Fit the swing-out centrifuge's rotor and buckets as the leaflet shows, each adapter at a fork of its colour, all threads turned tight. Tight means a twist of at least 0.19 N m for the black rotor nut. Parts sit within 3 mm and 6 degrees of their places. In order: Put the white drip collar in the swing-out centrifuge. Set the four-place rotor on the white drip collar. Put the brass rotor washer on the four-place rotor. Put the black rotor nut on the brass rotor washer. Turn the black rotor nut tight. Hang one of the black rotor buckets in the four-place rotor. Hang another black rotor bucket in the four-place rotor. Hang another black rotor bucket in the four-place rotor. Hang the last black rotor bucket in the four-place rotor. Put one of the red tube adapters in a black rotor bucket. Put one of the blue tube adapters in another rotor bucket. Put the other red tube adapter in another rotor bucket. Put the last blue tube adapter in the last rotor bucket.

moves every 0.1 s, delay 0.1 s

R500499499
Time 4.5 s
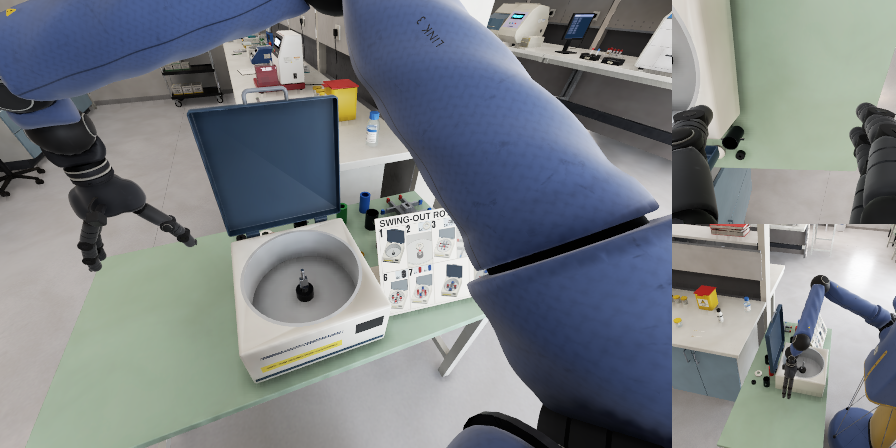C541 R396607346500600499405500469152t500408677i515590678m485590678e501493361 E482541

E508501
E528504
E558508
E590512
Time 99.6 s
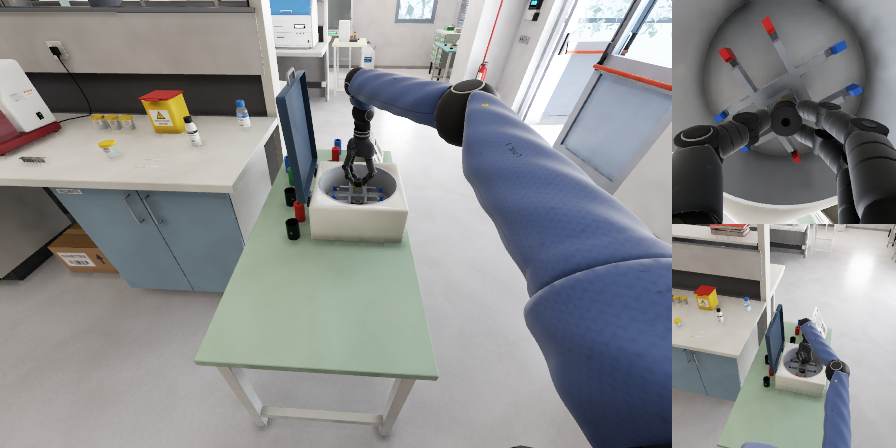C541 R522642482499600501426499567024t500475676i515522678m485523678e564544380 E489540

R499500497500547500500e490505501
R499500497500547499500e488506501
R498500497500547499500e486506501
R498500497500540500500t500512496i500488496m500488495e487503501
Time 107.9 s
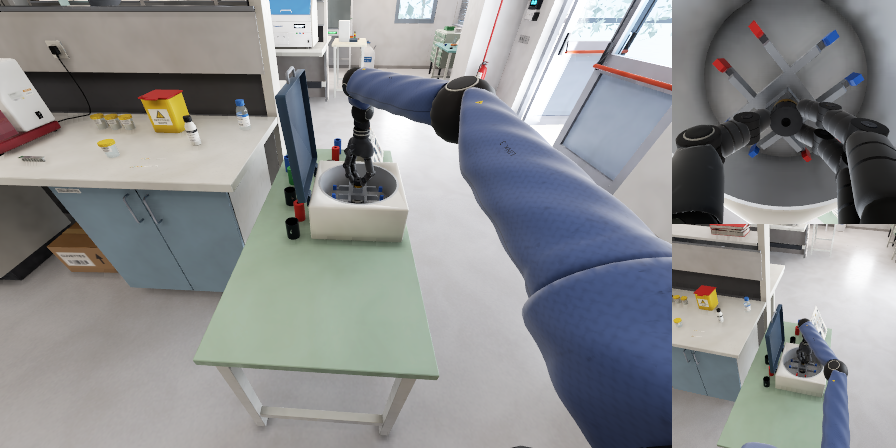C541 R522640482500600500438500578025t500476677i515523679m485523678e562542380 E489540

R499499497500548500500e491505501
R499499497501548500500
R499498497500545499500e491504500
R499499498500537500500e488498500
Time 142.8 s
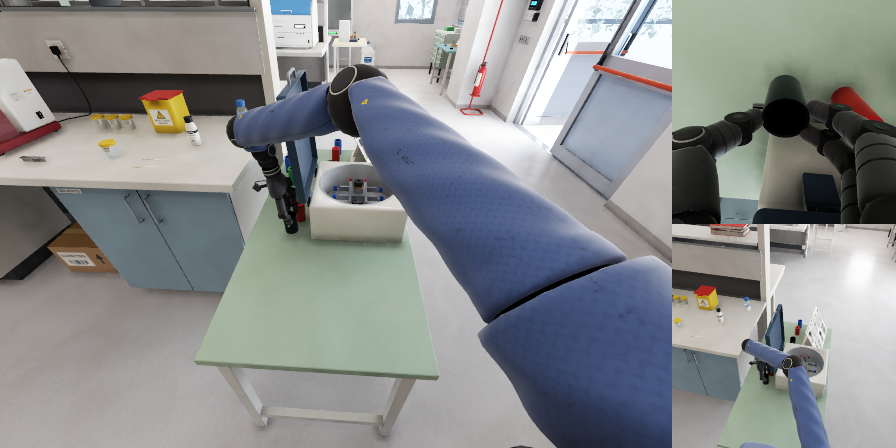C541 R456658445521598499500501600042t500467676i515534678m485529678e512537372 E489540

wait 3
R499498498
hold
R499498498
hold
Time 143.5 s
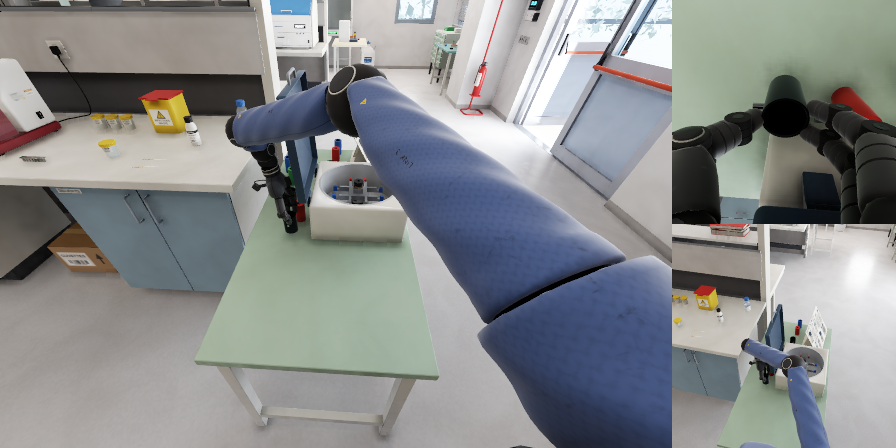C541 R455658445521598499500501600042t500467676i515534678m485529678e511537372 E489540

hold
R498491498500499500500
R497484495500497500500
R496479486501493500500
R497478475502489499500
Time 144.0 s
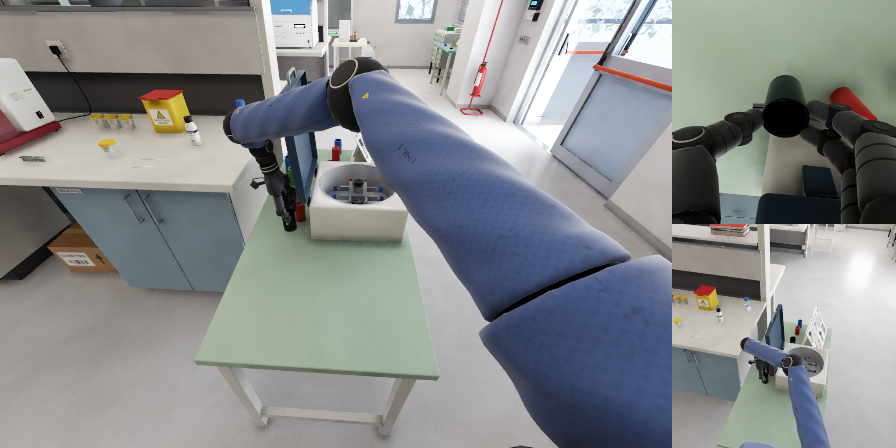C541 R455654443521598500497501600042t500467676i515534678m485529678e512534371 E489540

R500475463503486499500e522464499
R502471456503484498500e525459496
R508468455503484498500e525458494
R513467458501483498500
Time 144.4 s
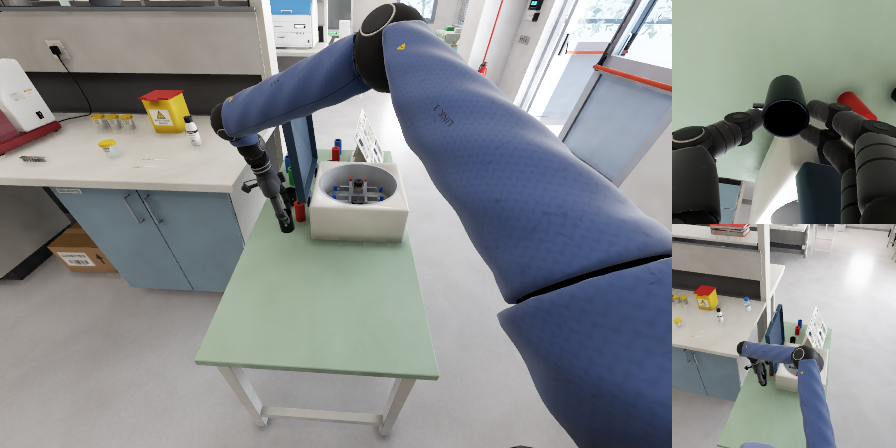C541 R455643428522597510475496597042t500467676i515534678m485529678e523517371 E489540

R520465465500483498500
R526464472499483498500
R533464481497483499500e542467491
R539464490496483500500e548469490
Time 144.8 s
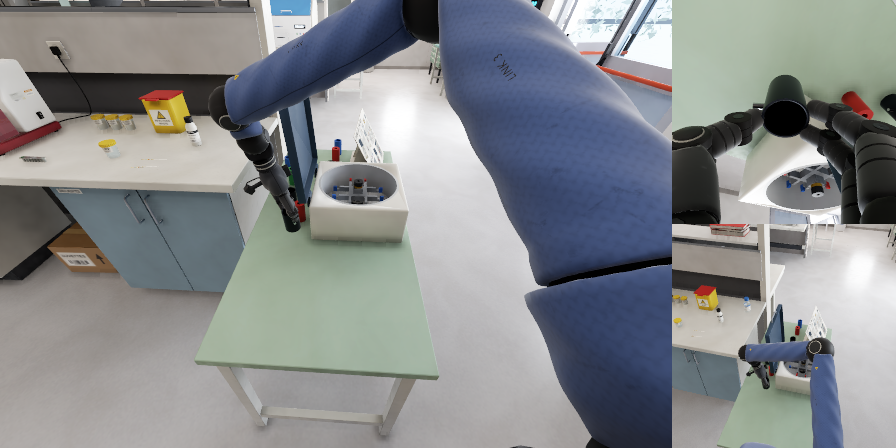C541 R465629414520596517450495586042t500467676i515534678m485529678e538499367 E489540

R543465499496483501500e552474489
R545467506495483501500e553480489
R546471512495484501500e551485490
R545475517496484502500e548489490
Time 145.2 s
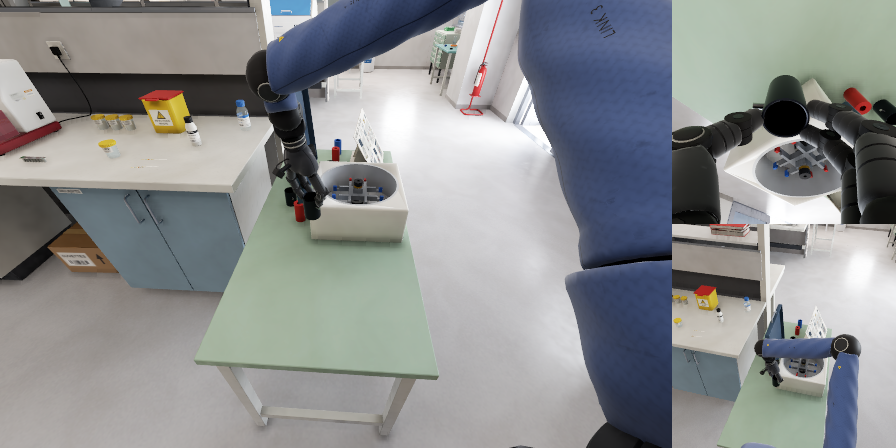C541 R484614415514598517429498571042t500467676i515534678m485529678e561486362 E489540

R545481522496484502500e544494491
R544486527496484501500e544508497
R540493533497484501500e539520504
R536502538499484501500e530522506
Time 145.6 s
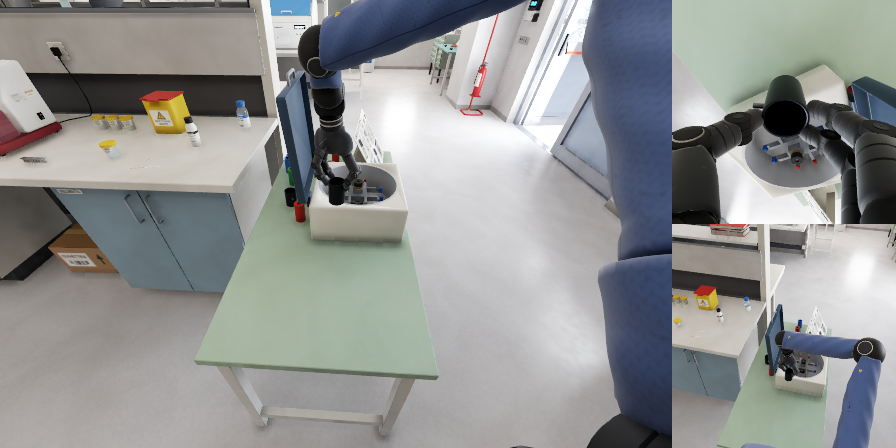C541 R503608426507599514414499551042t500467676i515534678m485529678e581484359 E489540

R531510541500484500500e522529510
R525517541500484500500
R520524541501485499500e506534515
R516527540502486499500e502537517
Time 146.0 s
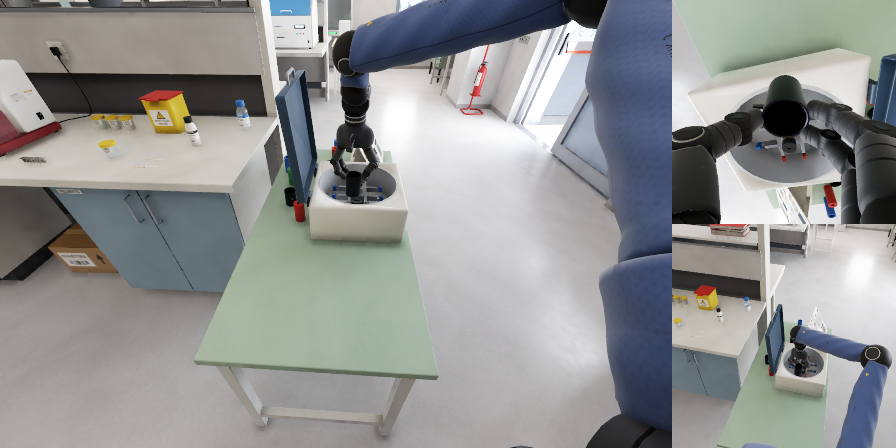C541 R515614445503599513404499528042t500467676i515534678m485529678e591494362 E489540

R512531535502487499500e498535516
R507530528503489499500e500537515
R503525517503491499500e502531511
R501519508502493499500
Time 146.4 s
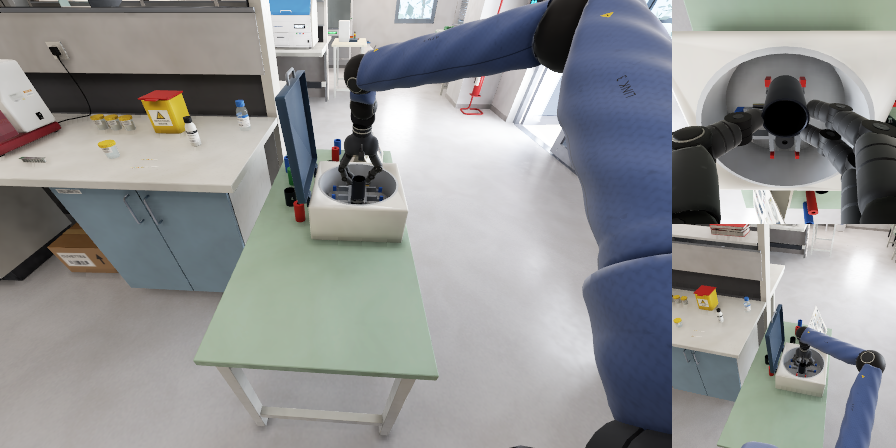C541 R520627459501599515401500510042t500467676i515534678m485529678e592509368 E489540

R498509502
Rt500514497i500487497m500490498
hold
R500498499501500500500
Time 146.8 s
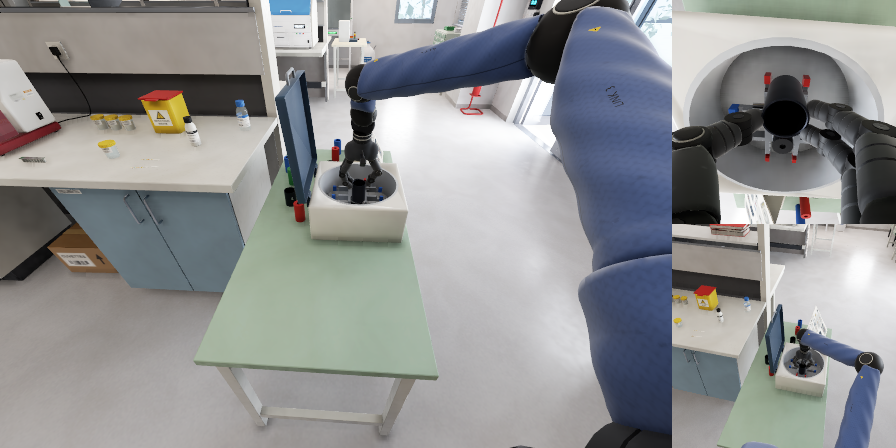C541 R520631461501599517400500506042t500467676i515533678m485529678e591513370 E489540

hold
R499499499
R498504499
R497510500500500501500
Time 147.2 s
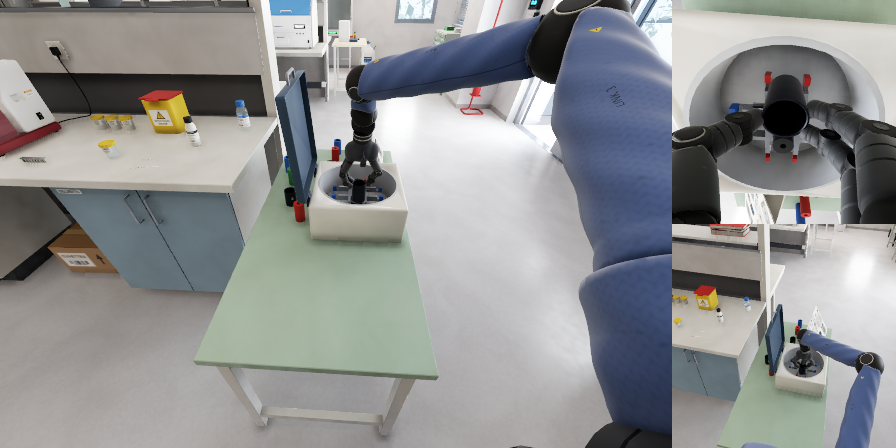C541 R520632461501598517400500506042t500467677i515533678m485529678e592514370 E489540

R498512500
R499512500
R500515499
R500519499
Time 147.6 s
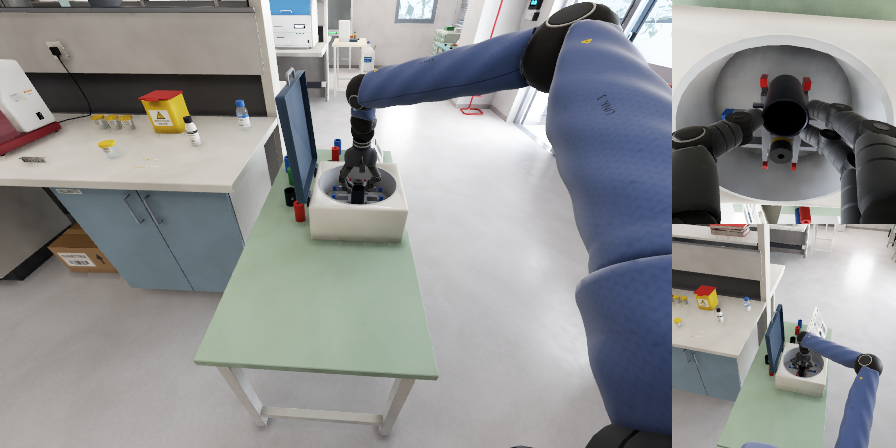C541 R520638461500599517400499506042t500467677i515533678m485529678e592517371 E489540

R500521499e496514505
R499519499
R499515498
R500511498
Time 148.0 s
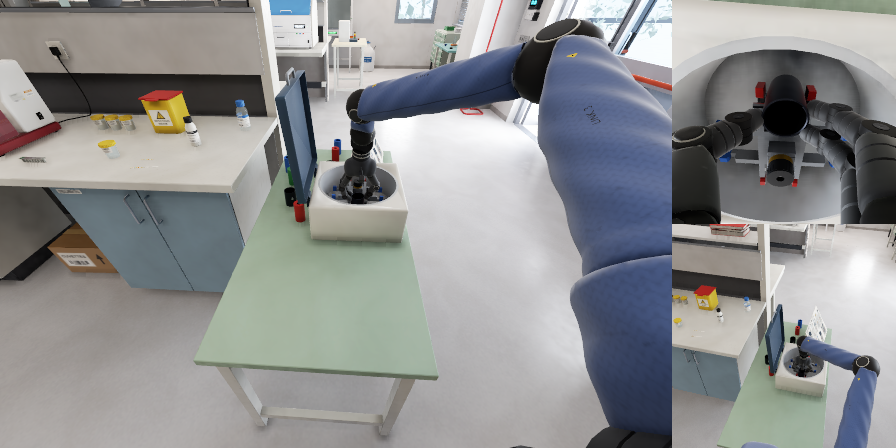C541 R520648462500599517400499506042t500467677i515533678m485529678e591522372 E489540

R500505499
hold
hold
Rt500510497i500490497m500493498
Rt500504499i500497499m500497499
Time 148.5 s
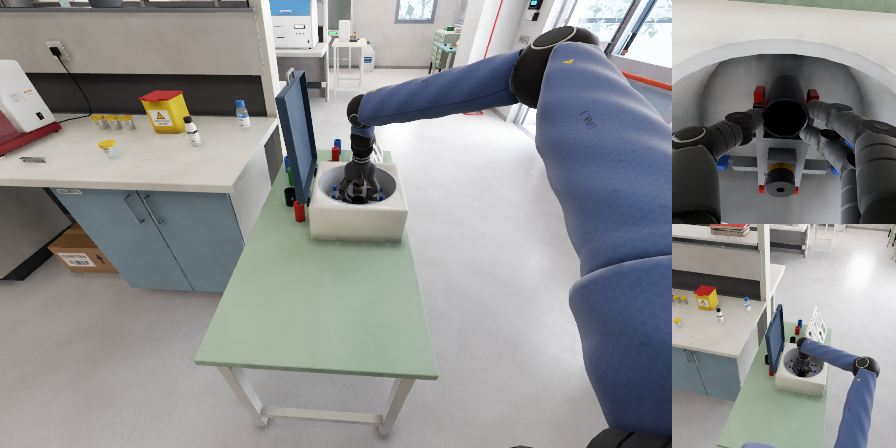C541 R520650462500599517400499506042t500467677i515533678m485529678e591524373 E489540

Rt500499500i500501500m500501500
Rt500498500i500502500m500502500
Rt500497500i500503500m500503500
Rt500496500i500505500m500504500
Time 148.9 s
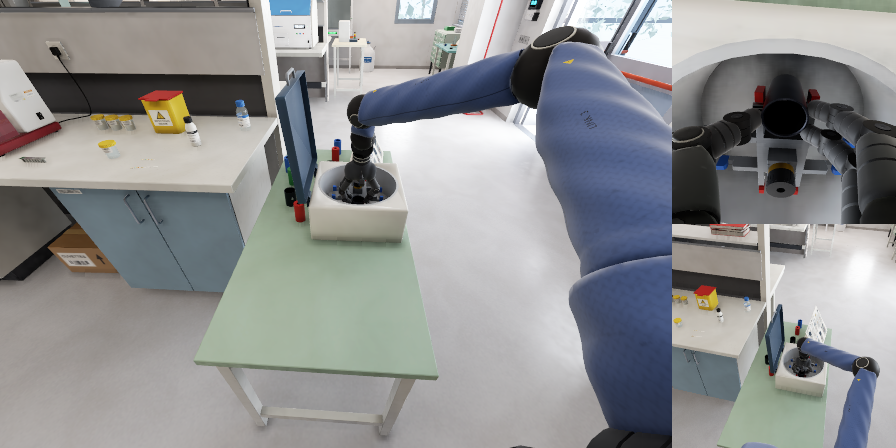C541 R520650462500599517400499506045t500465677i515534678m485530678e591524373 E489540

Rt500496500i500506501m500507500
Ri500507501m500506500
Ri500506501
hold
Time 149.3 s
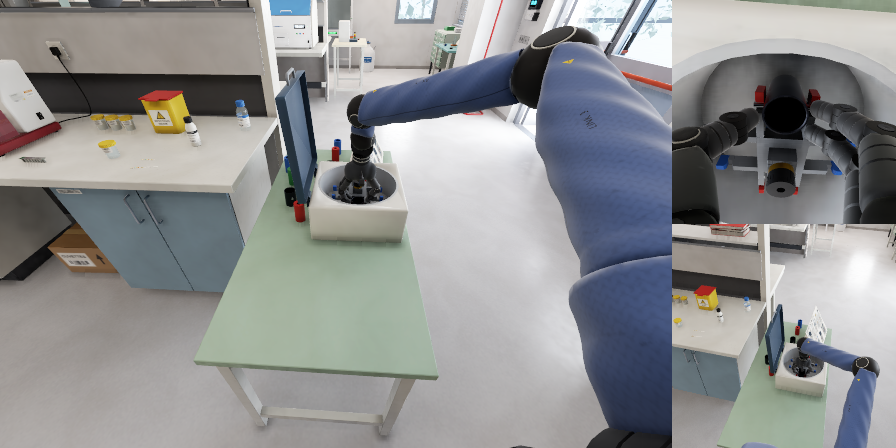C541 R520650462500599517400499506054t500461677i515539678m485537678e591524373 E489540

Ri500504501
Ri500499500
Ri500496500
hold
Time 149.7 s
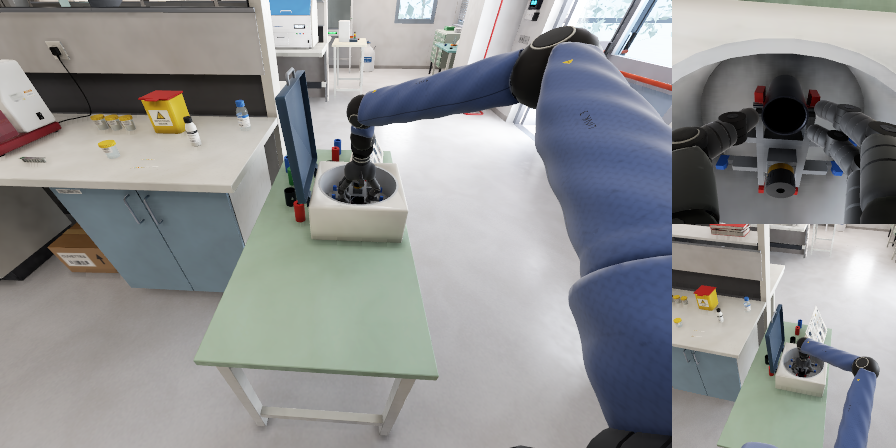C541 R520650462500599517400499506058t500460677i515543679m485538678e591524373 E489540

hold
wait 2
Ri500498499
hold
Ri500498499
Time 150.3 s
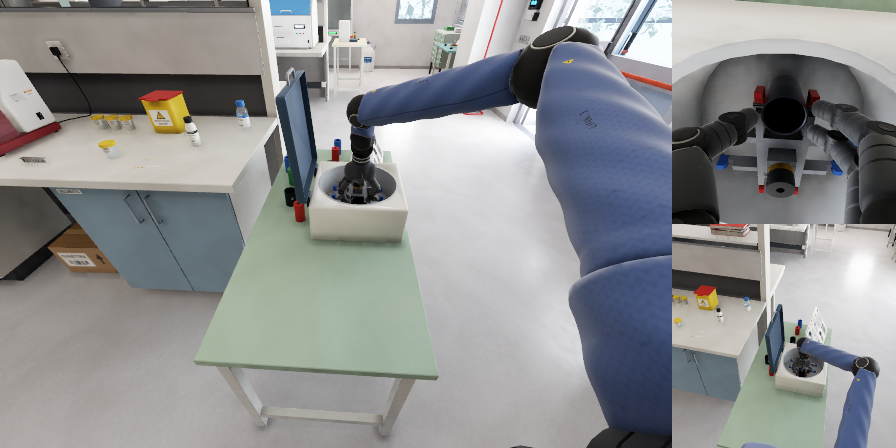C541 R520650462500599517400499506056t500460677i515540678m485538678e591524373 E489540

hold
R499498499
Ri500499500
R499495499
R499490499
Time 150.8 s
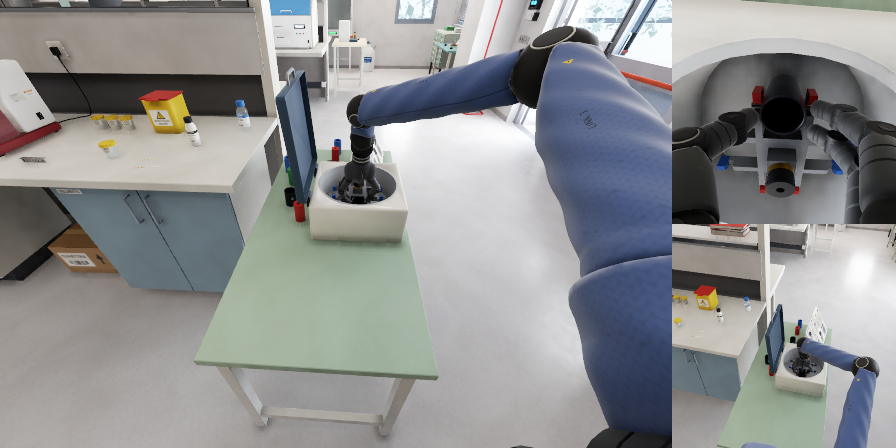C541 R520650462500599517400499506055t500460677i515538678m485538678e591524373 E489540

R500486499t500497500i500503500m500503500
R500486499
R499489499
hold
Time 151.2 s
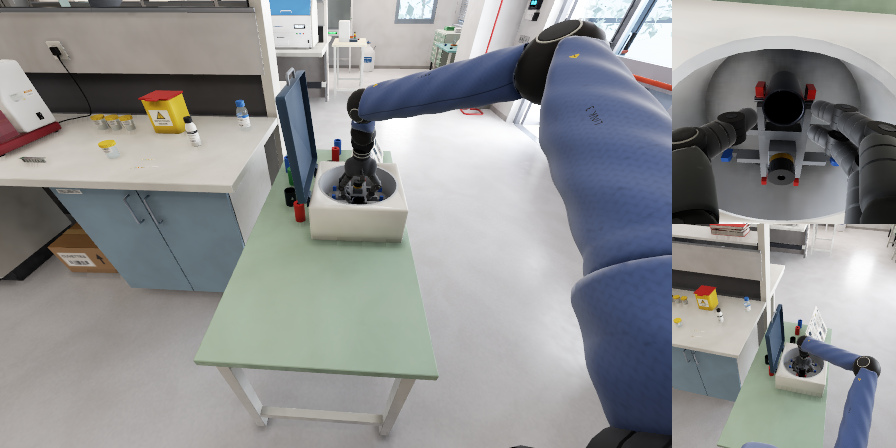C541 R520646462500598517400499506059t500458677i515540678m485540678e592522372 E489540

hold
hold
R500497498
R500494498e496497501
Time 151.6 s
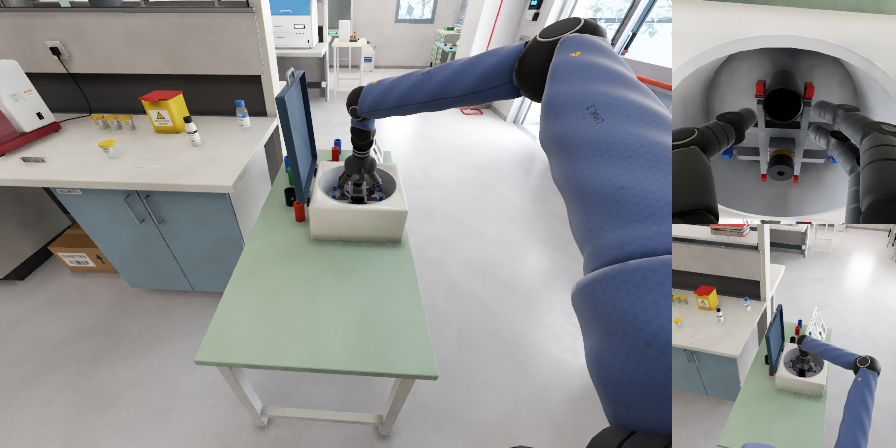C541 R520645462500599517400499506061t500458677i515541678m485541678e591522372 E489540

R499490499e496493501
R498485499e497490502
R499482498e498487502
R500478499e498484502
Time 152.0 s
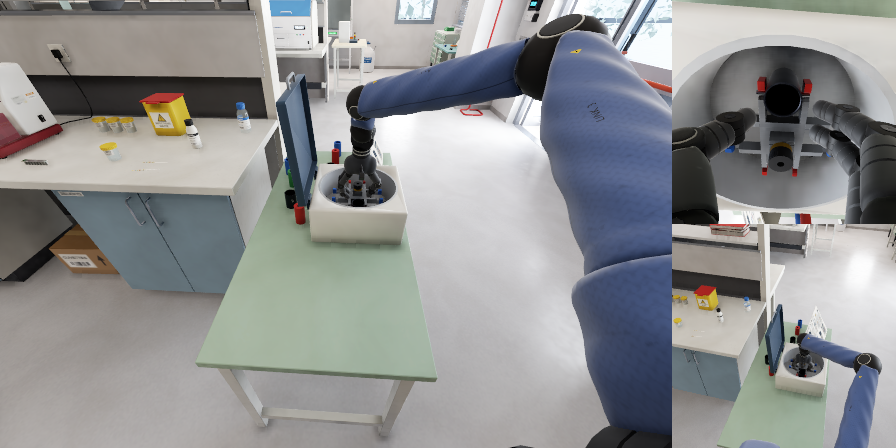C541 R520644462500599517400499506061t500457677i515541678m485541678e591522372 E489540

R500475499e498482501
R500472499e498481501
R499474498e498482501
R499477499e497483502
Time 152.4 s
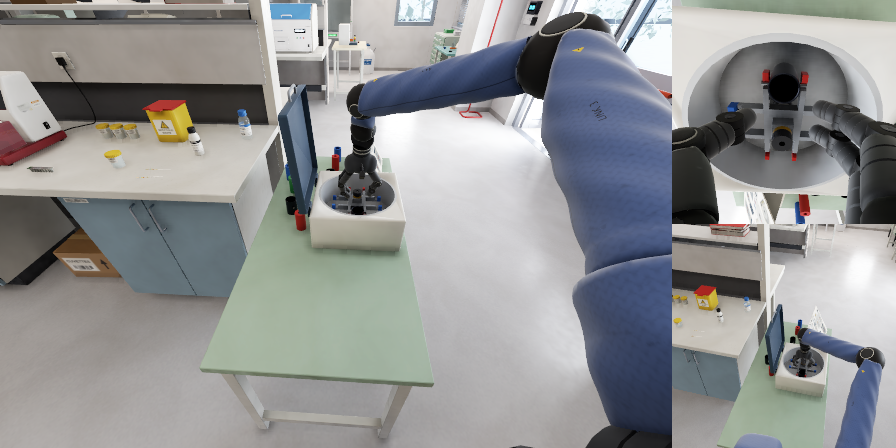C541 R520643462500599517400499506061t500457677i515541678m485541678e591521372 E489540

R499479499e497483502
R499477499e497482502
R499475498e498482502
R499475498e498482502
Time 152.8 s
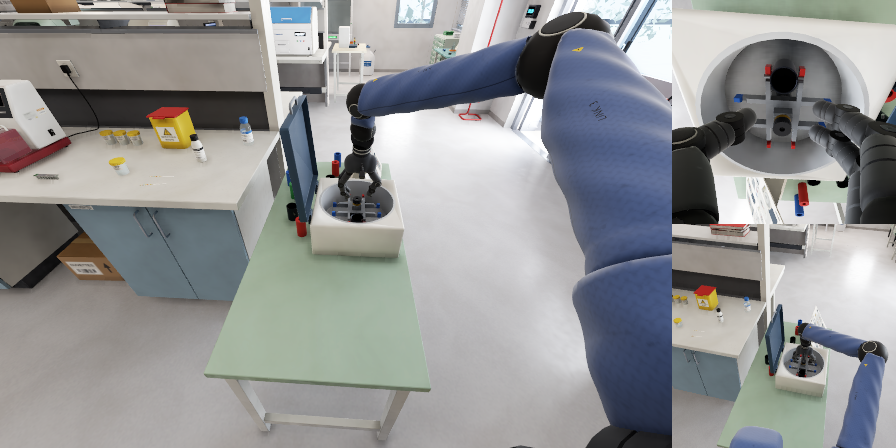C541 R520643462500599517400499506061t500457677i515541678m485541678e591521372 E489540

R500476499e497482502
R499478499e497483502
R499478499e497483502
R499477498e497482502
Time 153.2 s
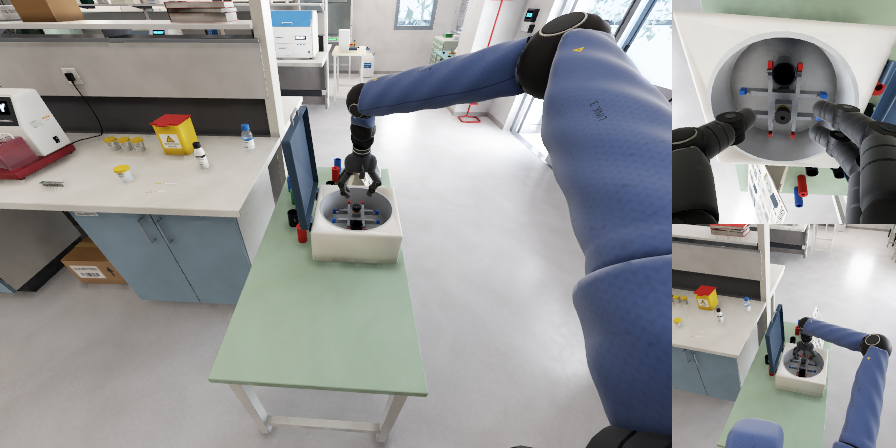C541 R520643462500599517400499506061t500457677i515541678m485541678e591521372 E489540

R499475498e497481501
R499479498e497485502
R499481499e497487502
R500481499e497487502
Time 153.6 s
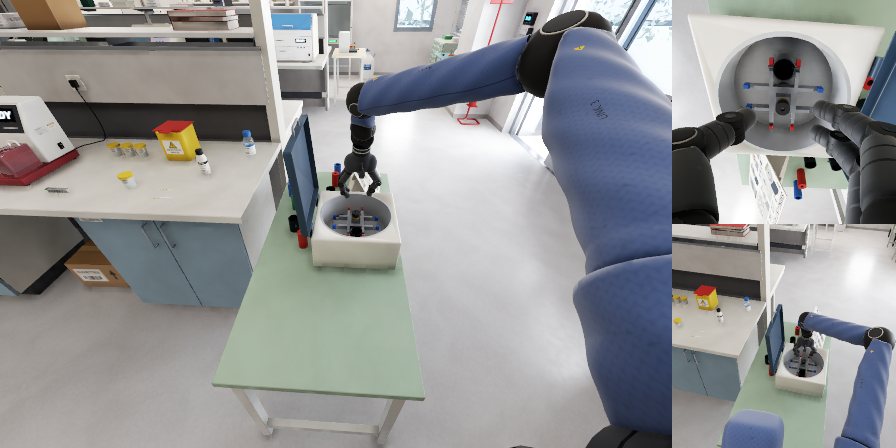C541 R520643461500599517400499506061t500457677i515541678m485541678e591521372 E489540

R500482499e498487502
R499480498e498486502
R499478498e497485502
R499479498e497485502
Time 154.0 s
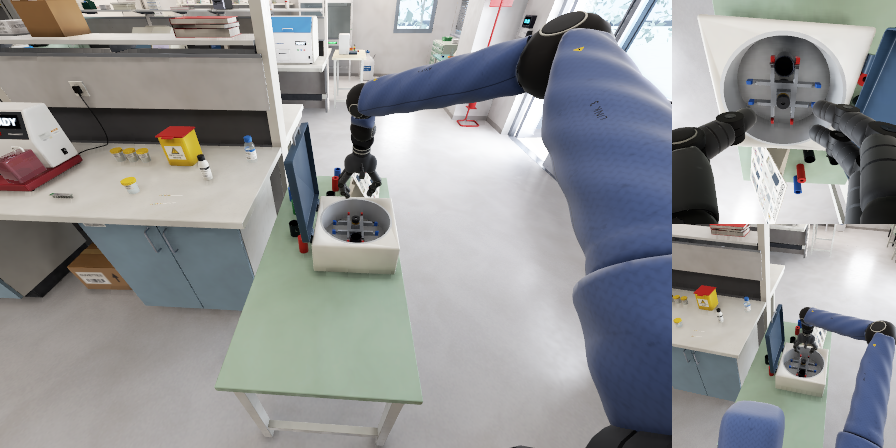C541 R520643461500599517400499506061t500457677i515541678m485541678e591521371 E489540

R499479499e497485502
R499480499e497485502
R499480498e497485502
R499479498e497485502
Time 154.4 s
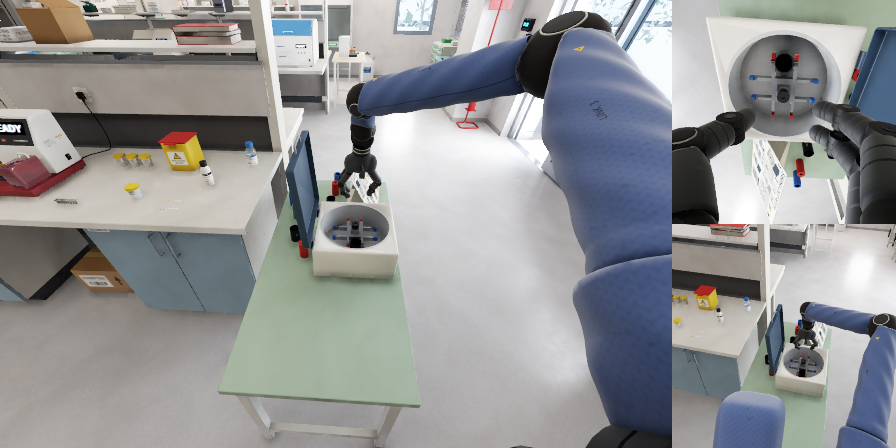C541 R520643461500599517400499506061t500457677i515541678m485541678e591521371 E489540

R499479499e497486502
R499480499e497486502
R499482498e497487502
R499485498e497489503
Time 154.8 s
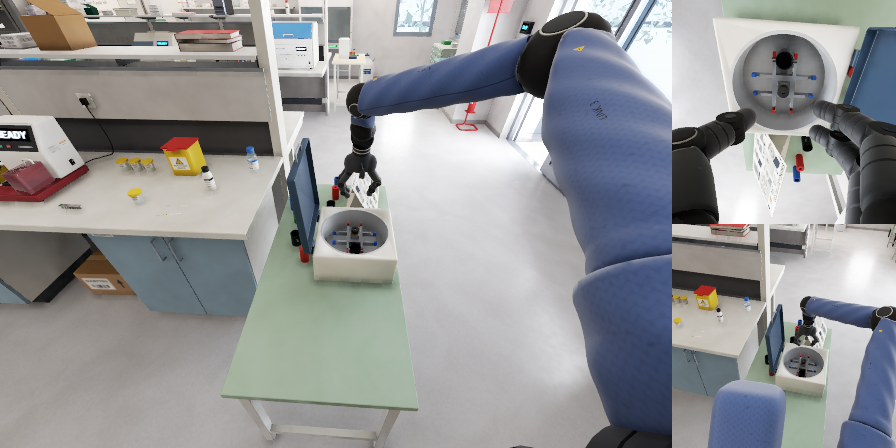C541 R520643461500599517400499506061t500457677i515541678m485541678e591521371 E489540

R499490498e497493503
R500494499
hold
hold
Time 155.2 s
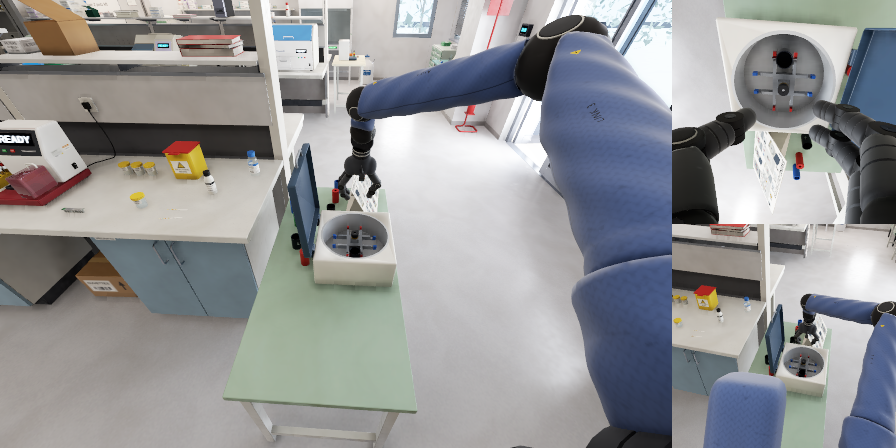C541 R520645461500599517400499506061t500457677i515541678m485541678e591521372 E489540

hold
hold
hold
B500496500
B499489500
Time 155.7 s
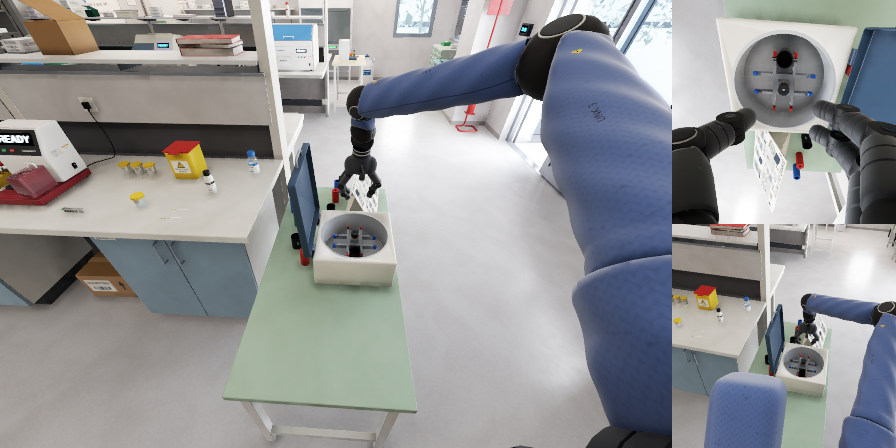C541 R520644461500599517400499506061t500457677i515541678m485541678e591521372 E489540

B498482500
B497476500
R501498498 B496470500
B496464500
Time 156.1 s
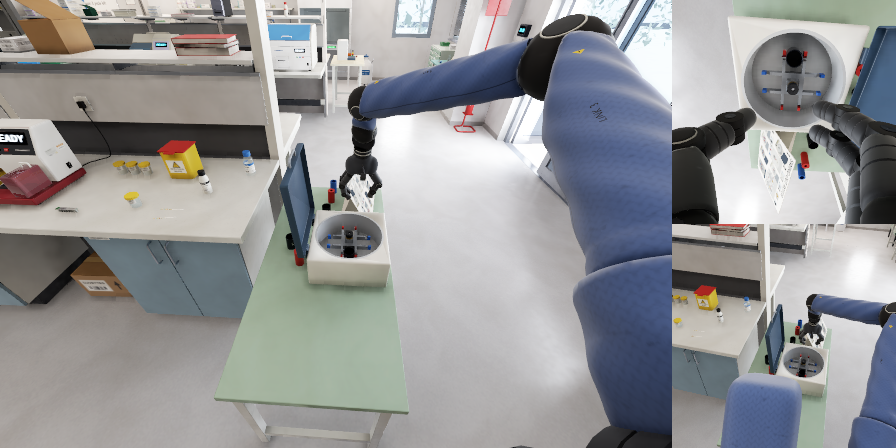C541 R521644461500599517400499506061t500457677i515541678m485541678e591521371 E489540

B496460500
B495457500
B495454500
B495451500
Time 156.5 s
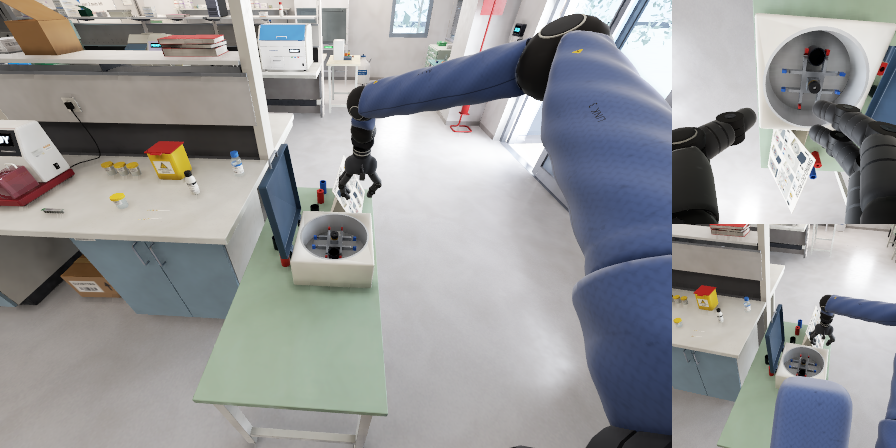C541 R520644461500599517400499506061t500457677i515541678m485541678e589521371 E489540

B495451499
B495451499
B495453500
B495455500
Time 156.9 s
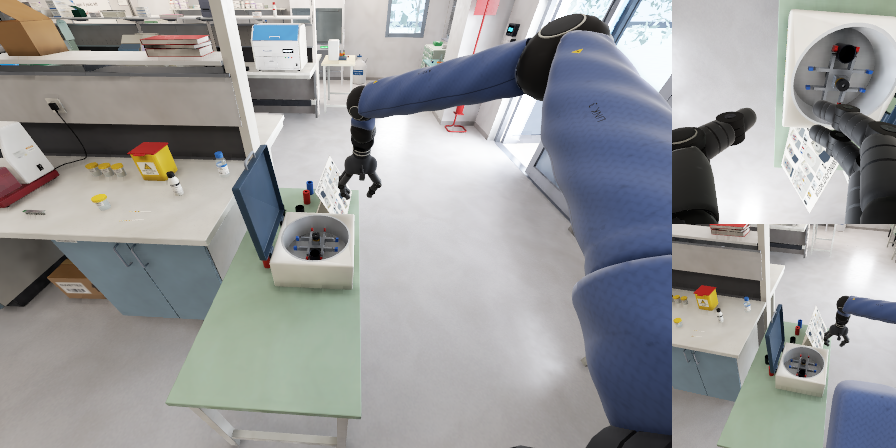C541 R520644461500599517400499506061t500457677i515541678m485541678e588521371 E489540

B495458499
B496463500
B496468500
B497473500
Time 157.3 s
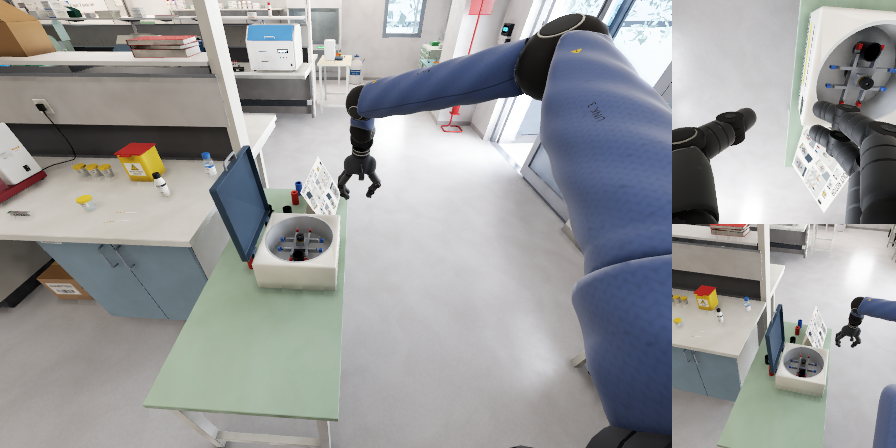C541 R519644461500599517400499506061t500457677i515541678m485541678e588521371 E489540

B498480500
B498487500
B499493500
R498498498
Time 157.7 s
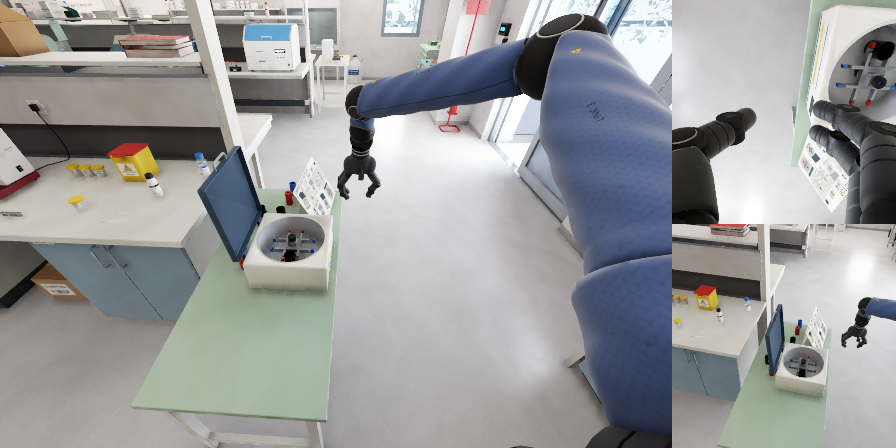C541 R519644461500599517400499506061t500457677i515541678m485541678e589521371 E489540

B501498501
B502496503
B503494504
B504491505
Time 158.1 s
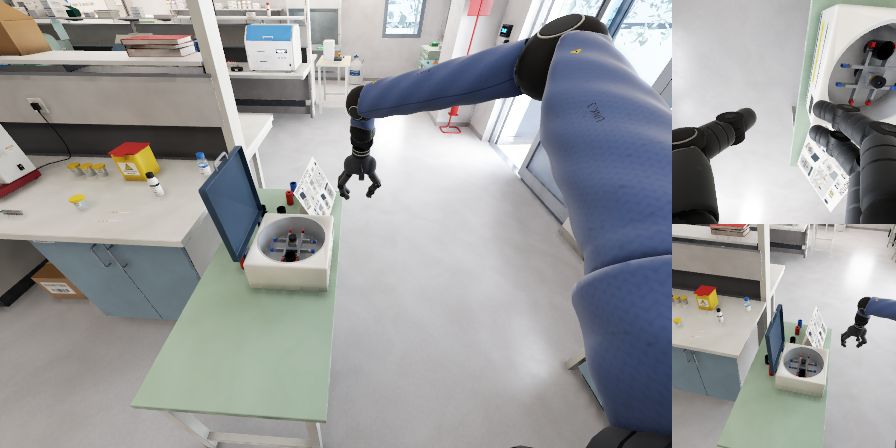C541 R520644462500599517400499506061t500457677i515541678m485541678e592521372 E489540

B505489507
B505487509
B506485510
B507483511
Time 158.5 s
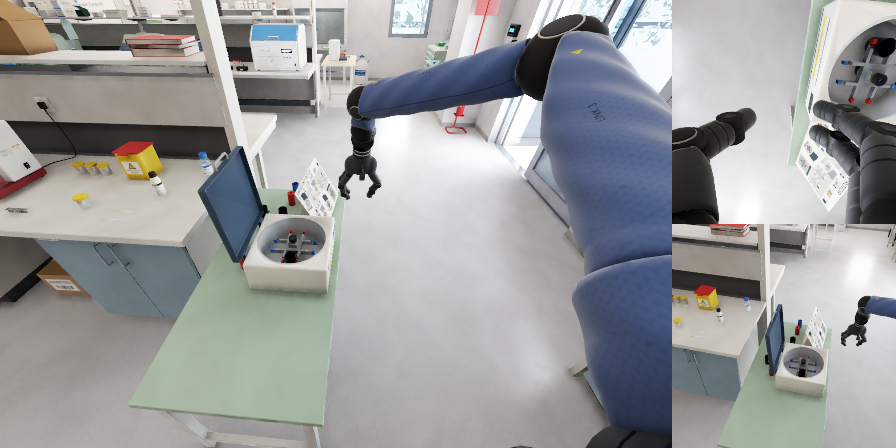C541 R520644461500599517400499506061t500457677i515541678m485541678e591521371 E489540

B508481512
B509479513
B510477514
B511475516
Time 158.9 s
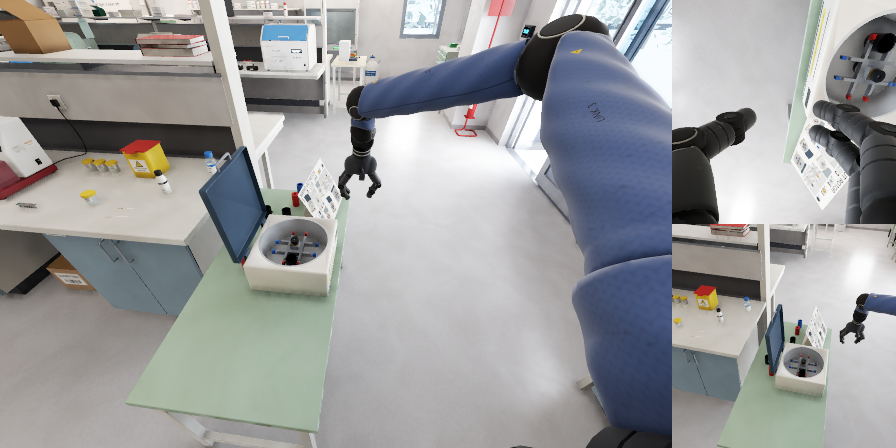C541 R520644462500599517400499506061t500457677i515541678m485541678e591521371 E489540

B512473517
B513471518
B513469519
B514468521
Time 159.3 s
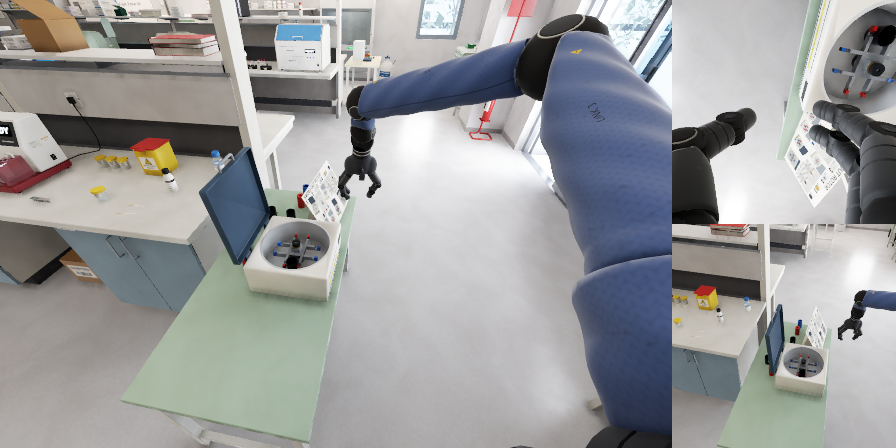C541 R520644462500599517400499506061t500457677i515541678m485541678e591521370 E489540

B515466522
B515464522
B516463523
B517461524
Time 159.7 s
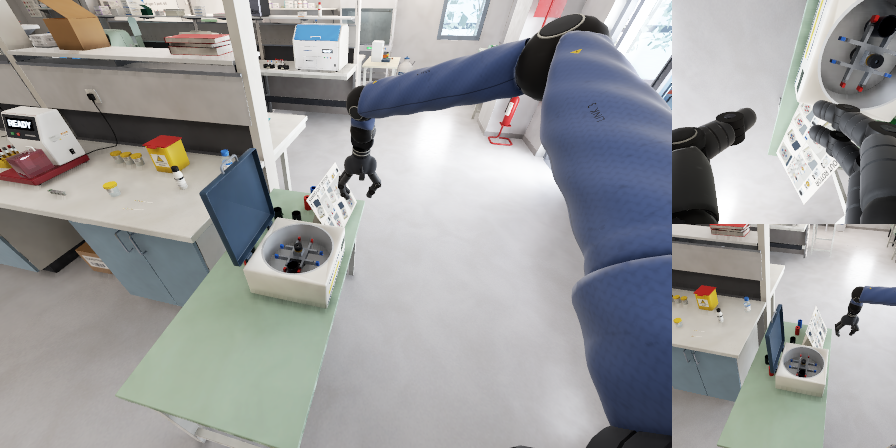C541 R520644461500599517400499506061t500457677i515541678m485541678e591521370 E489540

B518460525
B518459527
B519457527
B519456528
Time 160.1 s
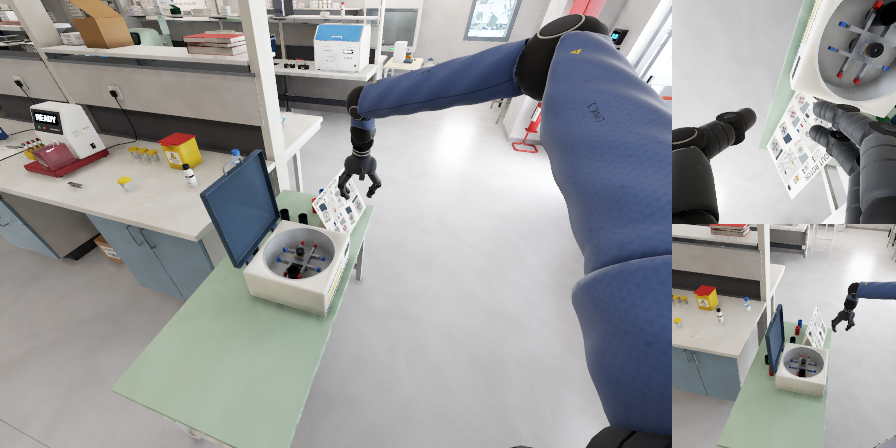C541 R520644462500599517400499506061t500457677i515541678m485541678e591521369 E489540

B520455529
B520454529
B521452530
B522451530
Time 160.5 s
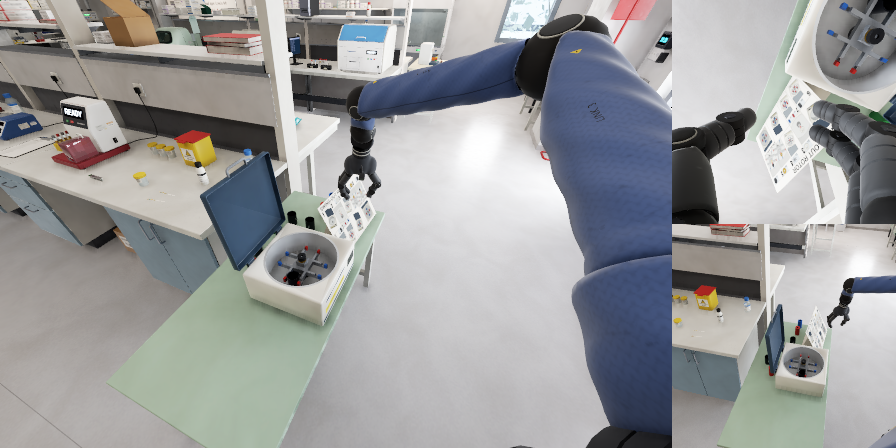C541 R520644461500599517400499506061t500457677i515541678m485541678e590521369 E489540

B522451531
B522451532
B522449532
B523449532
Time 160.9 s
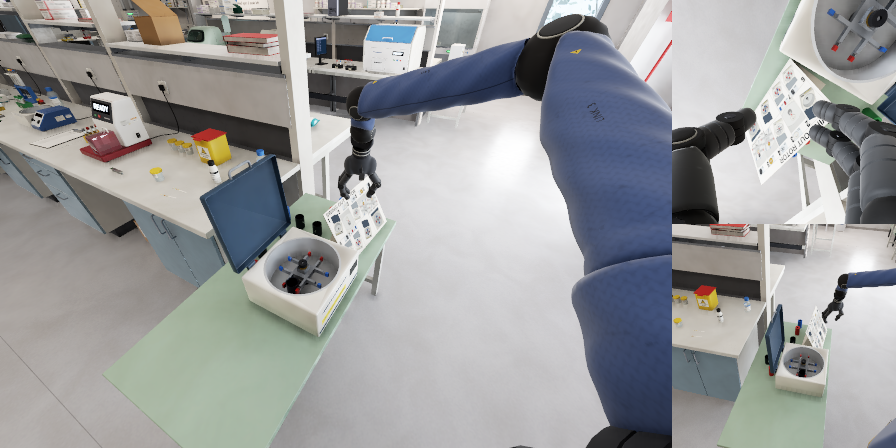C541 R520644461500599517400499506061t500457677i515541678m485541678e590521369 E489540

B523448533
B523448533
B523448533
B524447533
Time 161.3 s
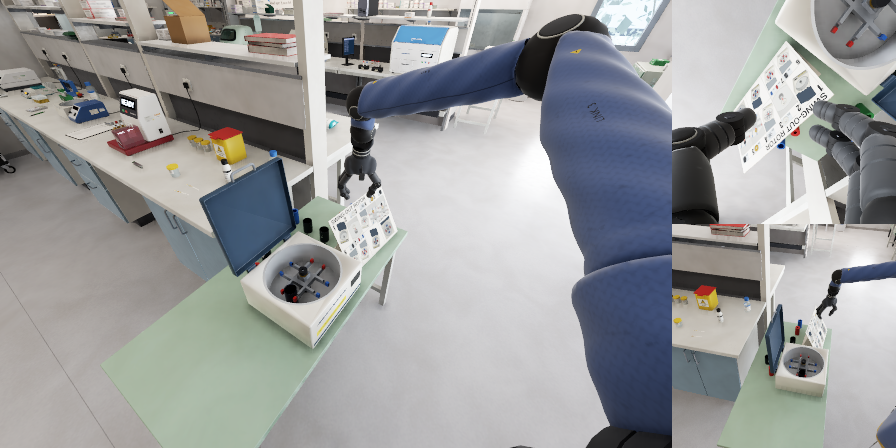C541 R520644462500599517400499506061t500457677i515541678m485541678e590521369 E489540

B524447534
B524447534
B524446534
B524446534
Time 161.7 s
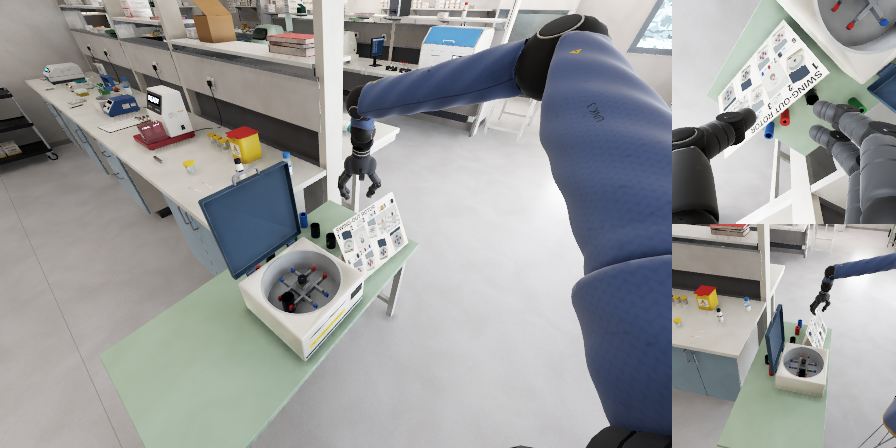C541 R520644461500599517400499506061t500457677i515541678m485541678e590521369 E489540

B523447533
B523447533
B524448533
B524448533
